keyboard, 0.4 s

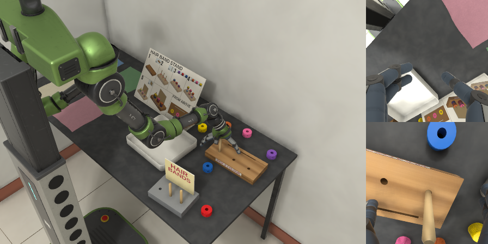R 176 1376 1266, 0 100 0, -95 0 33, 126, tips 0 -91 136, 12 93 136, -12 93 136. L -369 1220 1440, 0 100 0, -1 0 100, 50, tips 0 34 145, 12 -33 146, -12 -33 146. Base. Camera 2214, 0 69 73, 100 0 0

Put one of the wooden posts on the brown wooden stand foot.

R> r17 index 0 -2 0 middle 0 -2 0 L> x1
